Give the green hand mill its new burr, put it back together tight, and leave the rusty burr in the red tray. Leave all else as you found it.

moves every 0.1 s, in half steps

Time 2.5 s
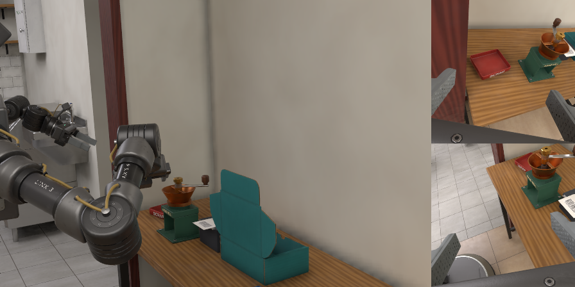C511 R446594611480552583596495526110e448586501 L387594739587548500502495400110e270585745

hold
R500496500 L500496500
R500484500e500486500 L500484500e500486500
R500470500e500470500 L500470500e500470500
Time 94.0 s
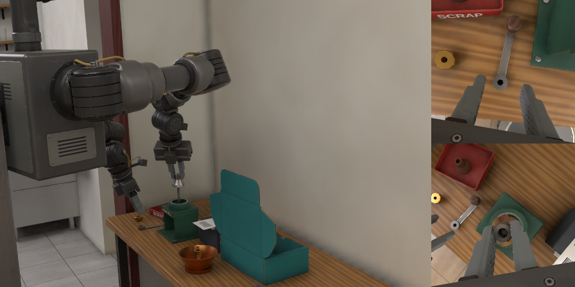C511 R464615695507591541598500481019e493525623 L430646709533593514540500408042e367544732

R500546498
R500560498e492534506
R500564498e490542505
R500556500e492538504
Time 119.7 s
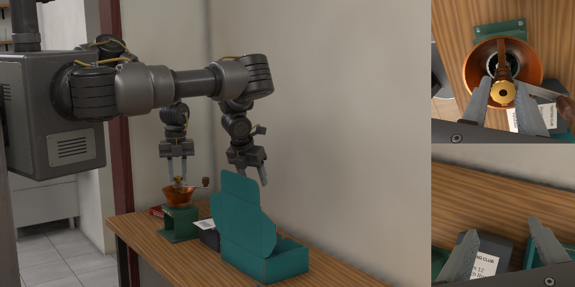C511 R524615673524591535582500443060e519527593 L464617694500600500600500502029e413514707

L500502500500614500500e502490496
L500502500500616500500e500498500
L500502500500616500500e498506504
L500502500500616500500e498506504
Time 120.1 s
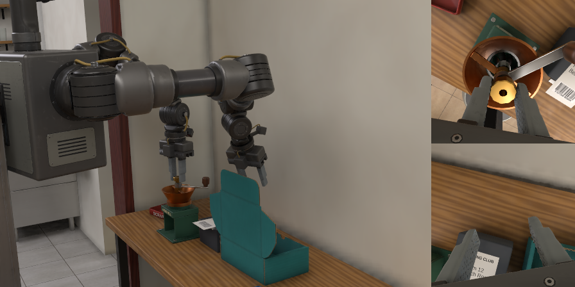C511 R524615673524591535582500443060e519527593 L464617694500600500569500427029e414513707

L500502500500614500500e498502502
L500502500500616500500e500500500
L500502500500614500500e500500500
L500502500500614500500e502500498
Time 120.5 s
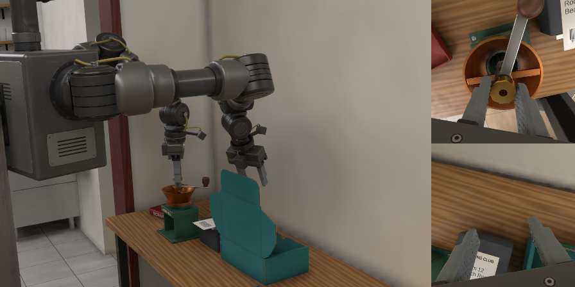C511 R524615673524591535582500443060e519527593 L464617695500600500491500400029e413513707

L500502500500614500500e500502500
L500502500500616500500e498500502
L500502500500616500500e502500498
L500502500500614500500e500500500
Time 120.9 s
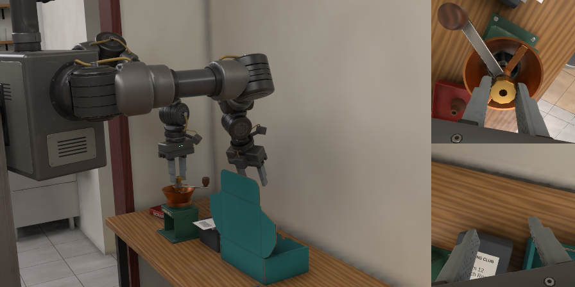C511 R524615673524591535582500443060e519527593 L464617695500600500420500440029e413512707

L500502500500614500500e502500498
L500502500500612500500e502500498
L500502500500606500500
L500502500500588500500
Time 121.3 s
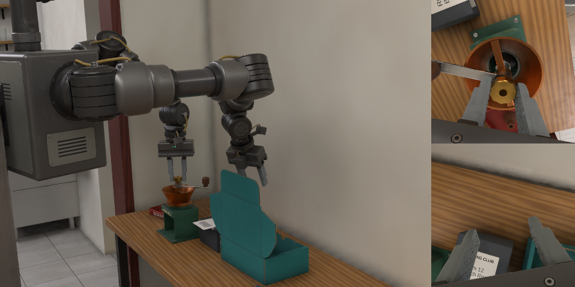C511 R524615673524591535582500443060e519527593 L464617695500600500400500505029e414511706

L500502500500554500500
hold
hold
hold
L500500500500500500500
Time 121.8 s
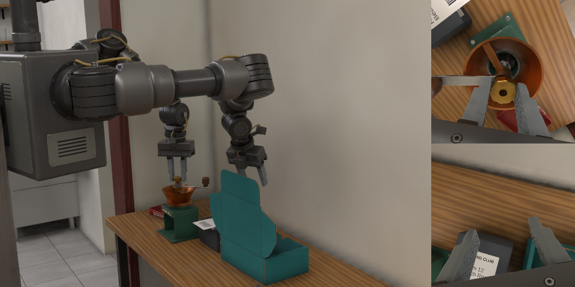C511 R524615673524591535582500443060e519527593 L464617695500600500404500529029e414510705

hold
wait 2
L500500500500500500510
L500500500500500500509
hold
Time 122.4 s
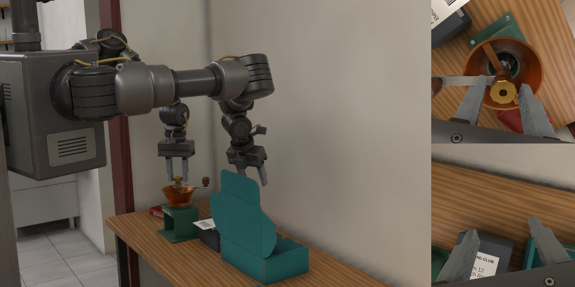C511 R524615673524591535582500443060e519527593 L464617695500600500404500529039e414510705

hold
L500500500500482500500
L500500500500438500500
L500502500500402500500
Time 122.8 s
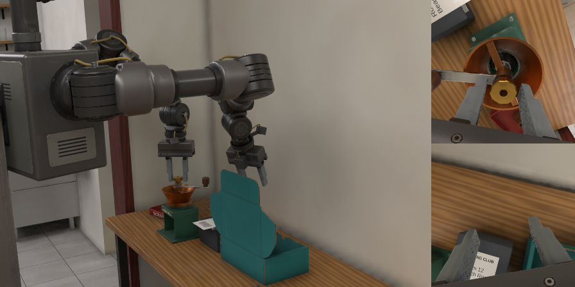C511 R525615673524591535582500443060e519527593 L464617694500600500401500510038e414511706

L500502500500388500500
L498500500500386500500
L498500500500386500500
L500500500500384500500
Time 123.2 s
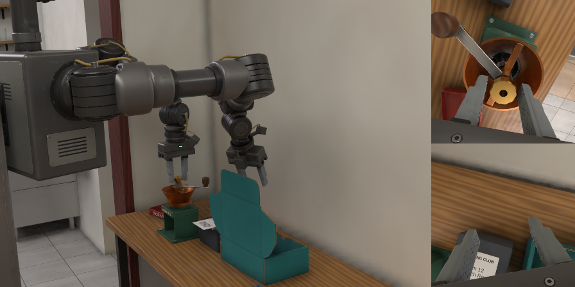C511 R525615673524591535582500443060e519527593 L464617695500600500425500434038e412517709

L500500500500384500500
L500500500500386500500
L500500500500386500500
L500500498500386500500e498508504
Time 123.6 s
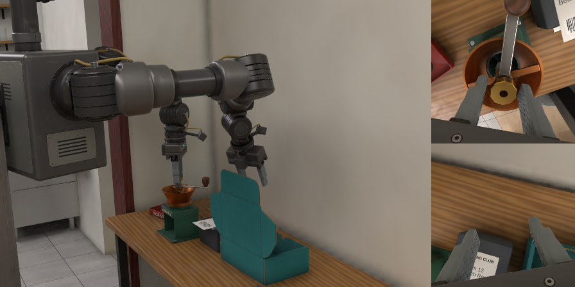C511 R525615673524591535582500443060e519527593 L464617695500600500488500401038e410523711

L500500498500384500500e500498502
L500498498500384500500e500498500
L498500500500384500500e498504502
L500500500500386500500e500502500
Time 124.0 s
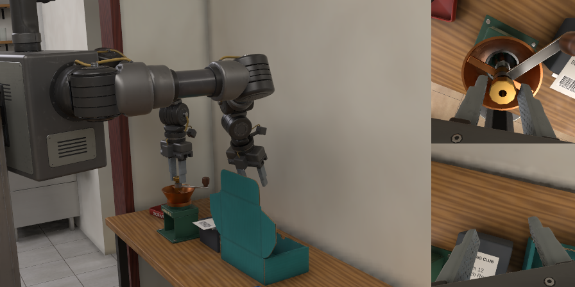C511 R524615673524591535582500443060e519527593 L464617694500600500574500432038e410524711

L500500500500386500500e500500500
L500500500500386500500e502494498
L500498500500384500500
L500496500500386500500e500498500
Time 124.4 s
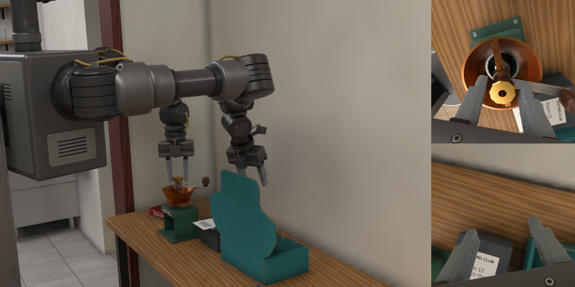C511 R525614673524591535582500443060e519527593 L464617695501600500600499509038e410524711

L498502500498386500500e498504502
L500498500500386500500e502494496
L500500500500386500500e502496498
L500500498500386500500e500500500
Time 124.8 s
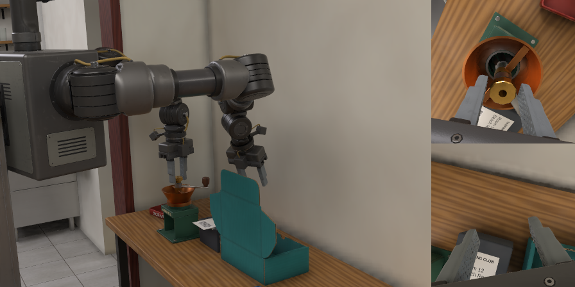C511 R524615673524591535582500443060e519527593 L464617695500600500560499580038e411523711

L500498500498386500500e498502502
L500500500498386500500e500498500
L500500500500384500500
L498502498500394500500e498506502
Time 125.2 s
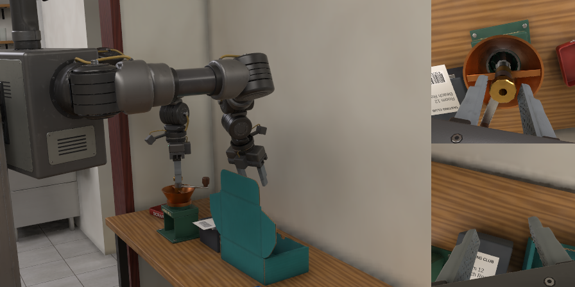C511 R524615673524591535582500443060e519527594 L464617695500600500481500598038e410524711

L500500500500414500500e500498500
L500498500500440500500
L500498498500470500500
L498502500
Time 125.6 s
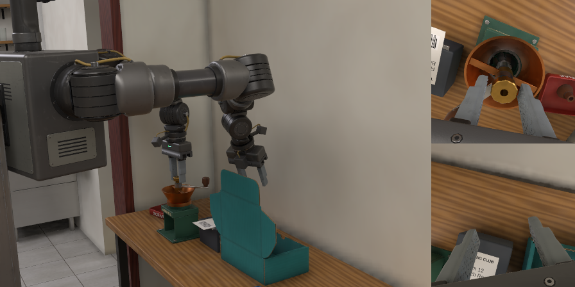C511 R525615673524591535582500443060e519527593 L464617694500600500440500580038e410525711

hold
L500498500500502500462
hold
hold
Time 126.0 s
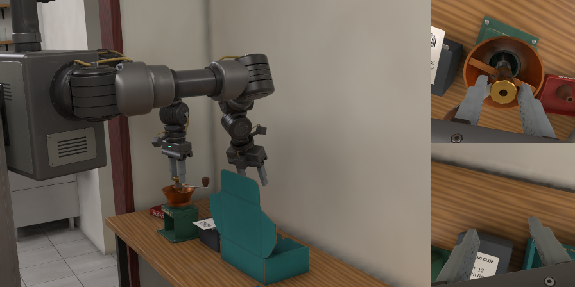C511 R525615673524591535582500443060e519527593 L464617695500600500439500580038e410524711

hold
L500500500
hold
L500500500500516500500
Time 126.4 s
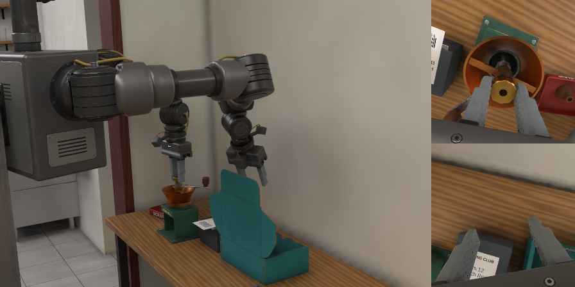C511 R524615673524591535582500443060e519527593 L464617695500600500440500580028e410524711

L500500500500560500500
L500500500500598500500e506476492
L500500500500612500500
L500500500500612500500
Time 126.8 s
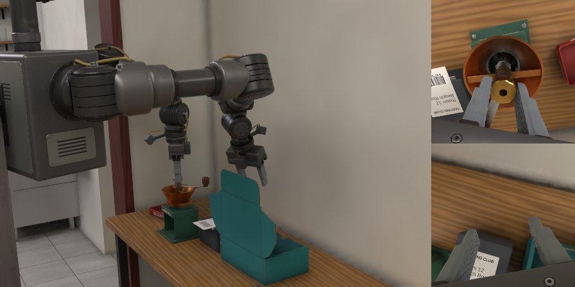C511 R524615673524591535582500443060e519527593 L464617695500600500494500600028e411521710

L500500500500616500500e506470490
L500500500500616500500
L500500500500616500500
L500500500502612500500
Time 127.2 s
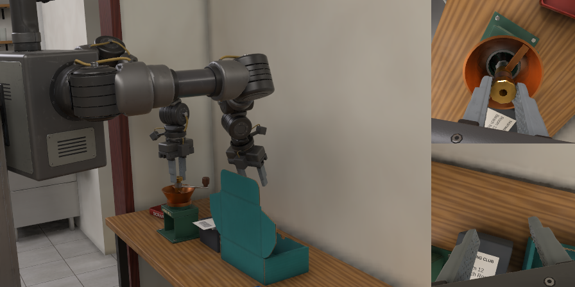C511 R524615673524591535582500443060e519527593 L464617694500600500577500563028e413515708

L500500500502614500500
L500500500500614500500e504492494
L500500500500616500500e500500500
L500500500500616500500e498508504
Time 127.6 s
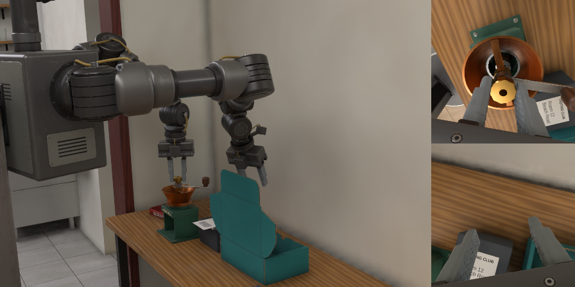C511 R524615673524591535582500443060e519527593 L464617694500600500599500485028e413513707

L500500500500614500500
L500500500500614500500e500500500
L500500500500616500500e500500500
L500500500500616500500e500500500
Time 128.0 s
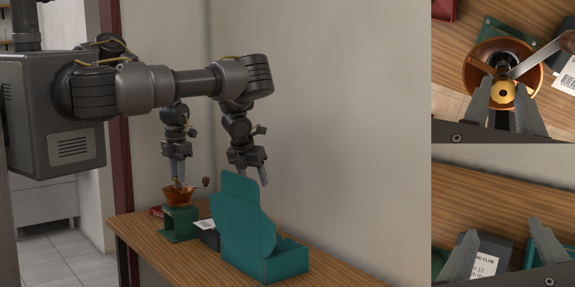C511 R525615673524591535582500443060e519527593 L464617695500600500555500417027e413513707

L500500500500616500500e500500500
L500500500500614500500e500500500
L500500500500614500500e500500500
L500500500500614500500e500500500
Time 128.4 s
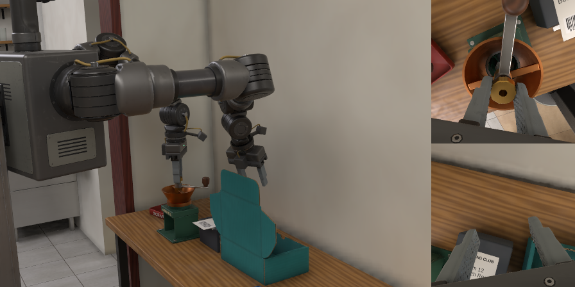C511 R524615673524591535582500443060e519527593 L464617695500600500476500403027e414513707

L500500500500616500500e500498500
L500500500500616500500e500500500
L500500500500616500500
L500500500500614500500e500500500
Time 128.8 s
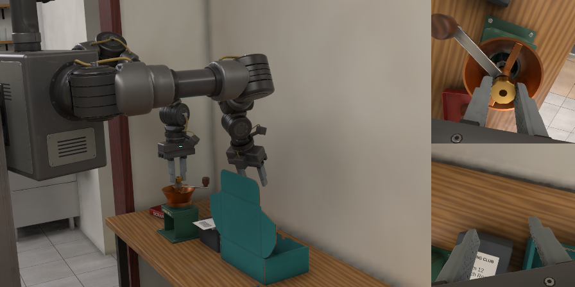C511 R524615673524591535582500443060e519527593 L464617695500600500411500454027e414512706

L500500500500614500500
L500500500500606500500
L500500500500588500500
L500500500500560500500
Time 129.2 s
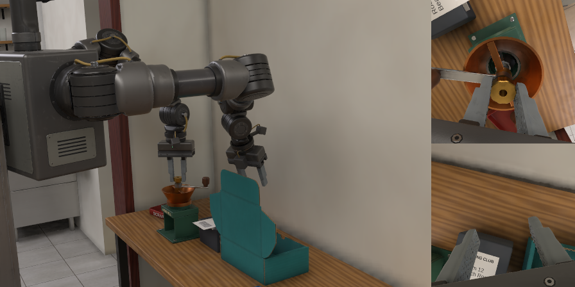C511 R524615673524591535582500443060e519527593 L464617695500600500402500521027e415510705

L500500500500530500500
hold
hold
hold
L500500500500500500511
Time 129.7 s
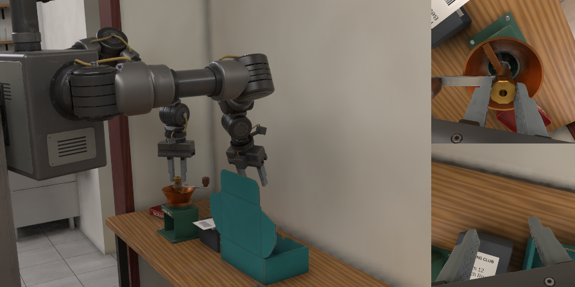C511 R524615673524591535582500443060e519527593 L464617695500600500404500529027e415509704

hold
hold
hold
L500500500500482500500
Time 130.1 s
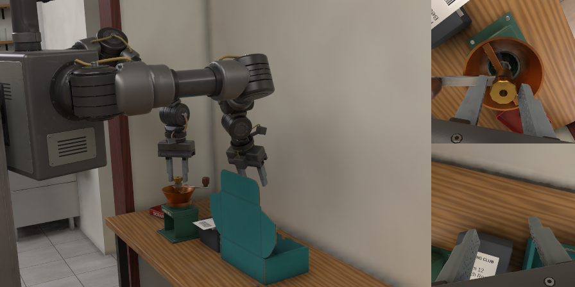C511 R525615673524591535582500443060e519527593 L464617695500600500404500529038e415509704

L500500500500440500500
L500500500500402500500
L500500500500388500500
L498500500500386500500
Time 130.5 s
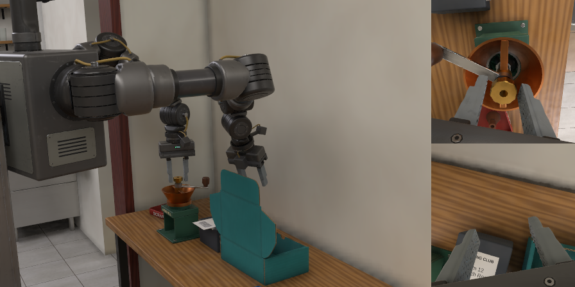C511 R525615673524591535582500443060e519527593 L464617695500600500405500470038e414513707

L498500500500386500500
L500500500500384500500
L500500500500386500500
L500500500500386500500
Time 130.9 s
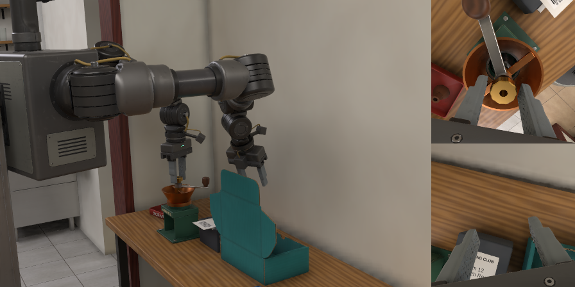C511 R524615673524591535582500443060e519527593 L464617695500600500458500409038e412520710

L500500500500386500500e494524508
L500500500500386500500
L500500500502384500500e498512504
L498500498500384500500e498504502
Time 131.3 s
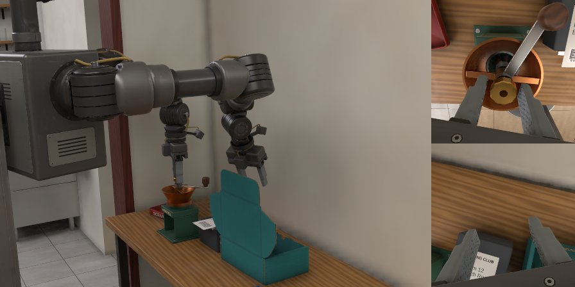C511 R525615673524591535582500443060e519527593 L464617695500600500529500404038e410524711

L500500498500384500500e502492498
L500500500500386500500
L500500500500386500500e500498498
L500500500500386500500
